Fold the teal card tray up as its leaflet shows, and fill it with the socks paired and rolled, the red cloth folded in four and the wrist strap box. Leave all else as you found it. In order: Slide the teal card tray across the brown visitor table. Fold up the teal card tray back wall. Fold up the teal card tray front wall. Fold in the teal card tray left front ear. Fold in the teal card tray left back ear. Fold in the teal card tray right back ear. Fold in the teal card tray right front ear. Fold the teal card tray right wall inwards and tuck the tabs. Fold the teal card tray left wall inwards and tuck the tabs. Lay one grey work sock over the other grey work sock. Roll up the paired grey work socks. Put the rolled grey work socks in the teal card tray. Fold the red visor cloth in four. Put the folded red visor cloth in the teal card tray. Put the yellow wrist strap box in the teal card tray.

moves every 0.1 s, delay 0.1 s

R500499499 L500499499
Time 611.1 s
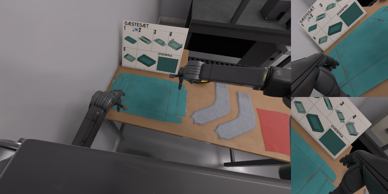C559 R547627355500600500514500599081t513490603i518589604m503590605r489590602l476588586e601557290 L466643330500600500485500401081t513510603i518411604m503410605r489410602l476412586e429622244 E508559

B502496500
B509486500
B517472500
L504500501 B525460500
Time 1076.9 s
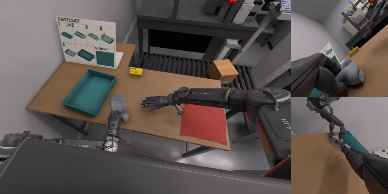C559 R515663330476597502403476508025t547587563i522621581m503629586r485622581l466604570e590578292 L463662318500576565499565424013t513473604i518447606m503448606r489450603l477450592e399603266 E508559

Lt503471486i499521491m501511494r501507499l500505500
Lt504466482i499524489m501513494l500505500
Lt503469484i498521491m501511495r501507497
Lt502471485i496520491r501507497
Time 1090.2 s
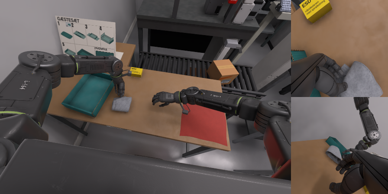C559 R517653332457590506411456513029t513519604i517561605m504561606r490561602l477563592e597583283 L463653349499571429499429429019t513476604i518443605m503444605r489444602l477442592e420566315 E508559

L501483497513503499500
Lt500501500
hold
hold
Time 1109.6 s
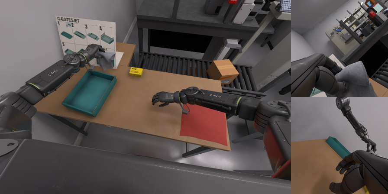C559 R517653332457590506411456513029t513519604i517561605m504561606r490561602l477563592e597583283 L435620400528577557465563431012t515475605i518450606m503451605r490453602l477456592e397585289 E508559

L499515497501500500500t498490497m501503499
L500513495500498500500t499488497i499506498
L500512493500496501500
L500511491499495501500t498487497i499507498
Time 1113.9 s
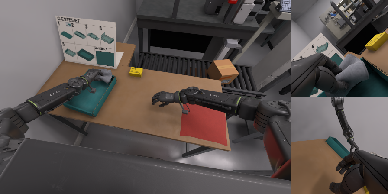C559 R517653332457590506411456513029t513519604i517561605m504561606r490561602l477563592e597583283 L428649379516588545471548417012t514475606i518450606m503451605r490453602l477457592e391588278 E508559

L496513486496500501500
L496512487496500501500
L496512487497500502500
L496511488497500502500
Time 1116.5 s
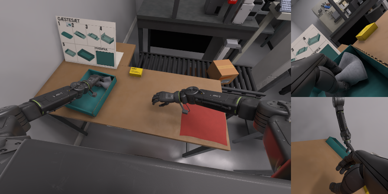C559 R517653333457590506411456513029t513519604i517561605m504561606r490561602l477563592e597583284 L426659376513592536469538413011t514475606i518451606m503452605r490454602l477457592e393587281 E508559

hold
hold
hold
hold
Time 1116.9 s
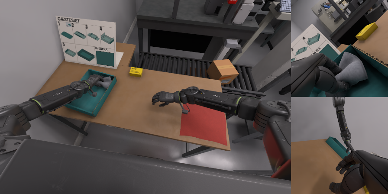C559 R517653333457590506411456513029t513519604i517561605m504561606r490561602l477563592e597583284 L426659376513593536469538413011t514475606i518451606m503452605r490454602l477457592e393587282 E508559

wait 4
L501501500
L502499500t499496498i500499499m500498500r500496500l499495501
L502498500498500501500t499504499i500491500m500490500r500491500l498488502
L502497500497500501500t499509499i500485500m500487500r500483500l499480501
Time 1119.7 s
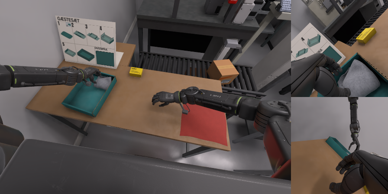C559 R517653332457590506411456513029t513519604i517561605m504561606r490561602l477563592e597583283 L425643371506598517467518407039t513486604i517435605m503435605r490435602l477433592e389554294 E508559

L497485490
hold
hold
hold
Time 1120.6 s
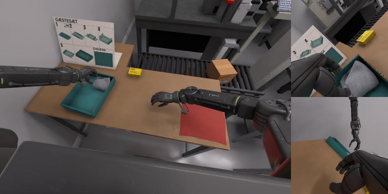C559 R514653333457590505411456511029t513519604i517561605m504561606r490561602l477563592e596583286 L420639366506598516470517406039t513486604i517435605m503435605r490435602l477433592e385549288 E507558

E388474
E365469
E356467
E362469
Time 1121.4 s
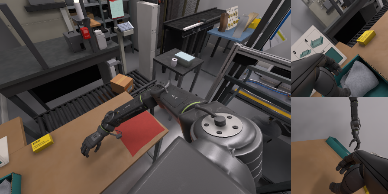C547 R430657302470590469438456435029t513519604i517561605m504561606r490561602l477563592e517586338 L347642247490598514556517419039t513486604i517435605m503435605r490435602l477433592e388553172 E454546

hold
hold
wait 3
E507502
E528510
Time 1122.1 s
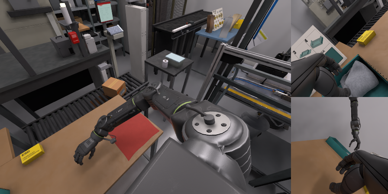C546 R427657298471590467441456432029t513519604i517561605m504561606r490561602l477563592e512587339 L346642240490598514560517422039t513486604i517435605m503435605r490435602l477433592e391553167 E451546

E561521
E595533
E618541
E623543
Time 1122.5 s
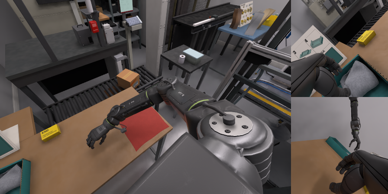C549 R437656308467590471432456441029t513519604i517561605m504561606r490561602l477563592e527586337 L349642261492598515549517415039t513486604i517435605m503435605r490435602l477433592e383552183 E459548

E610538
E580527
hold
hold
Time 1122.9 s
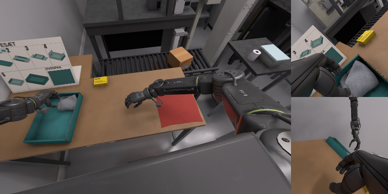C559 R484653333457590492412456483029t513519604i517561605m504561606r490561602l477563592e576583312 L384638336500598517499517402039t513486604i517435605m503435605r490435602l477433592e374549251 E489559

hold
hold
hold
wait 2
R510499499500500498500t500494500i500505500m500505500r500505500l500505500 L507498494499500500500t500497500i500501500m500501500r500502500l500502500
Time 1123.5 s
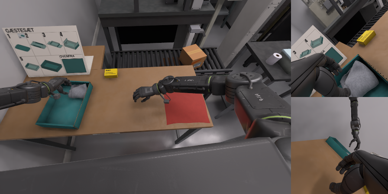C561 R491653334457590495411456490029t513519604i517561605m504561606r490561602l477563592e581582307 L392638345502598517492517402039t513486604i517435605m503435605r490435602l477433592e376549260 E493560

R520499499501501495500 L514496489498499500500t501488498i500506499m500503499
R535499499501502491500 L523494481497498501500t500496500i500502500m500501500e497494493
R547498499501502488500 L531492475496497501500t501488497i500507499m500504499e495496489
R556499498501502485500 L536491470495497501500t499505501i500498501m500500501e494500485
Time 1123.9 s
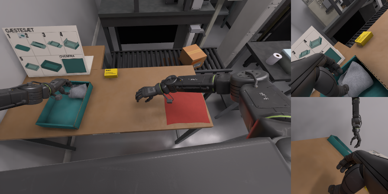C561 R497653334462592496408462490040t513513604i518565605m504565606r490566602l477567592e584580307 L396637341501599516494516401029t513479604i517439605m503437605r490437602l477435592e376547260 E493560

R560499498501502484500 L539492467494497500500e495503485
R561499499502502484500 L540493466493498500500e496506486
R560499499501502484500 L539496465493499500500e497510487
R556501499501502484500 L539499465493500500500e497513487
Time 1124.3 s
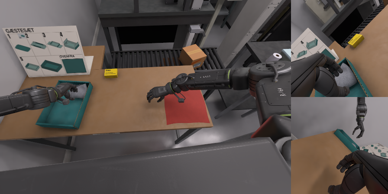C560 R515653334477597498403477492040t513513604i518566605m504565606r490566602l477567592e593570306 L407635332500600510497510401033t512483605i517437606m503437606r490437602l477435592e374548255 E493560

R551505498501502485500 L537503463494500500500e498515489
R543509498501502487500 L536505463494501500500e499516491
R536512498500501489500 L536507463494501500500e500514496
R530514498500501491500 L536508463494502500500
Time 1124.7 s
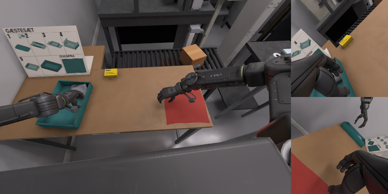C560 R530655334491600500401491494040t513513604i518566605m504565606r490566602l477567592e598562305 L418636321500600503497503400034t512484605i517437606m503437606r490437602l477435592e373552251 E493560

R526516498500501492500 L536508463494502500500
R519516498 L536508463494502500500
R512514498501501496500 L535508464495501500500
R506512498 L530507469495501500500
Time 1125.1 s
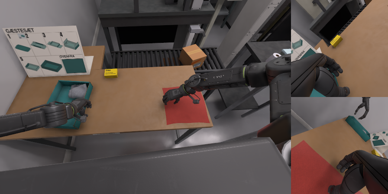C560 R538660333499600500400499495040t513513604i518566605m504565606r490566602l477567592e599561305 L429639310499600497495497400034t512484605i517437606m503437606r490437602l477435592e373556251 E493560

R502508498 L524505475
R500505499 L515503484
hold
hold
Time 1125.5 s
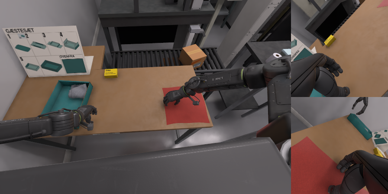C560 R539663333500600500400500496040t513513604i518566605m504565606r490566602l477567592e598563305 L435641303499600494495494400034t512484605i517437606m503437606r490437602l477435592e374558254 E493560

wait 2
R501501499
hold
R500502499
R500503499
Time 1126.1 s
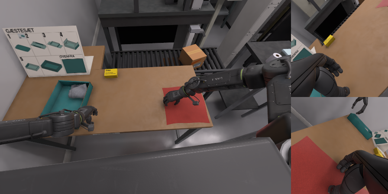C560 R539663333500600500400500496040t513513604i518566605m504566606r490566602l477567592e598563305 L436641302500600493494493400034t512484605i517437606m503437606r490437602l477435592e374559254 E493560

hold
hold
hold
R500502499
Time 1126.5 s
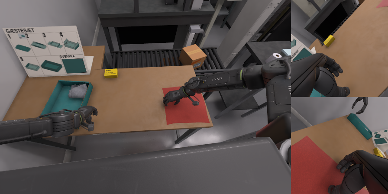C560 R539663333500600501400500496040t513513604i518565605m504565605r490566602l477567592e598564305 L436641303500600494494494400034t512484605i517437606m503437606r490437602l477435592e374559254 E493560

R498501499499499500500m499501500
R494501498499499501500i500501500
R490501498t500501500
R486500498500499501500
R482500497m500501500
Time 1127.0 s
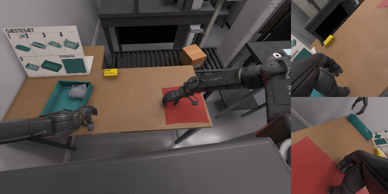C560 R537663333499600500400499495041t513512604i517565605m503565605r490566602l477567592e597564305 L436641303500600494494494400034t512484605i517437606m503437606r490437602l477435592e374559254 E493560

R476500497
R472501496t500502500
R468501496
R465500496
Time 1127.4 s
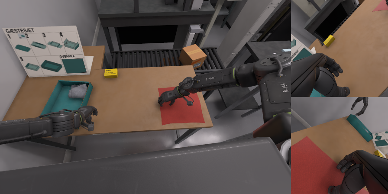C560 R530663333499600500400499494041t513512604i517566605m503566605r490566602l477567592e594564308 L436641303500600494494494400034t512484605i517437606m503437606r490437602l477435592e374559254 E493560

R463500496t500503500
R462500496
R462500496
R462501495
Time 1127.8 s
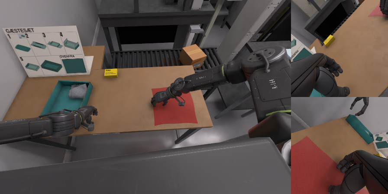C560 R519663332499600500400499494040t512513604i517566605m503566605r490566602l477567592e586563312 L436641302500600494494493400034t512484605i517437606m503437606r490437602l477435592e374559254 E493560

R462501496
R462500496
R462500496
R463501496
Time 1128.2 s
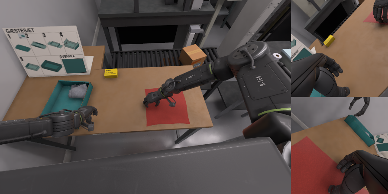C560 R508663331499600500400499494040t512513604i517566605m503566605r490566602l477567592e577563317 L436641303500600494494494400034t512484605i517437606m503437606r490437602l477435592e374559254 E493560

R463501496
R463501495
R462500495
R462500496
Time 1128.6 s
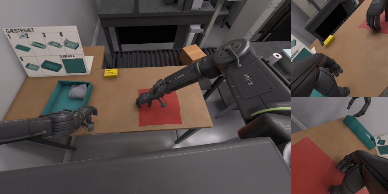C560 R499663330499600500400499494040t512513604i517566605m503566605r490566602l477567592e567563319 L436641302500600494494494400034t512484605i517437606m503437606r490437602l477435592e374559254 E493560

R462500496
R463500496
R463500496
R464500496
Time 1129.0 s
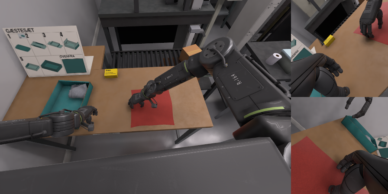C560 R486663329499600500400499494040t512513604i517566605m503566605r490566602l477567592e557563321 L436641302500600494494494400034t512484605i517437606m503437606r490437602l477435592e374559254 E493560

R467501496
R472501497t501501500
R477501497
R480500497
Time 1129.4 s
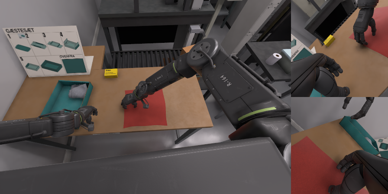C560 R477663328499600500400499494040t512513604i517566605m503566605r490566602l477567592e547563321 L436641302500600494494494400034t512484605i517437606m503437606r490437602l477435592e375559254 E493560

R484500497
R488501498
hold
Rt500501500
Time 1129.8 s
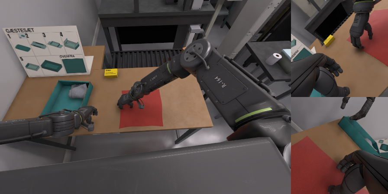C560 R472663328499600500400499494041t513513604i517566605m503566605r490566602l477567592e542563320 L436641302500600494494493400034t512484605i517437606m503437606r490437602l477435592e375559254 E493560

hold
R500501499
hold
Rt500502500
R501500499500501501500t500504500i500497500m501498500r500497500l500498500 L502500499t501499500i500502500m500501500r500502500l500502500
R503495499500503500500t500505500i500495500m501495500r500495500l500496500 L505501499t501494499i500504499m500503499
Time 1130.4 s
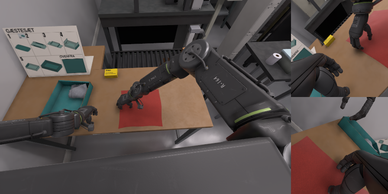C560 R470663328499600500400499494041t513512604i517566605m503566605r490566602l477567592e541564320 L436641302500600494494494400034t512484605i517437606m503437606r490437602l477435592e374559254 E493560

R506489499500506500500t500505500 L509502500t500499500i500502500m500501500
R511481499500511499500t500507499i500496500m500499500r500495500l500495500 L514504500m500501500
R517476497500516499500t502523494i500489498m500495499r500495500l500495500 L519506501t500502500
R524479493500521499500t500501500i500499500m500499500r500500501l500499500 L523508500501499500500e512511527
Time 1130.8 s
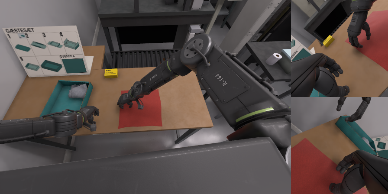C561 R472660328499600500400499501029t513519604i517560605m504562605r490560602l477562592e542560320 L439642303500600494494493400030t512482604i517439606m503439606r490439602l476437592e375560256 E493560

R530485490500523499500t499495501i500502500r500502500l500502500e513473504 L525509501e514513528
R534490487499524499500e520484503 L525509501
R536493486499524498500l500501500e527491503 L525509501501499500500
R536494486499524498500t500498500e531497502 L525509501e516516523
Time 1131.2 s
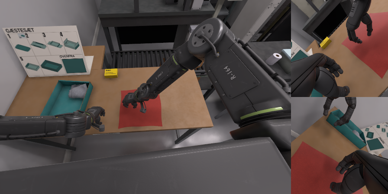C560 R480655325500600500403500525029t512519604i518560605m504561605r490561602l477563592e545551322 L446644303500600494495494400031t513482604i517439606m503439606r490439602l476437592e379564264 E493560

R536495485499524498500e535503500 L525509501501499500500e517516523
R535494485499524498500e538508498 L525508501
R535495485499525499500e541513496 L525510501501499500500
R535495485500525499500e542517494 L526509501
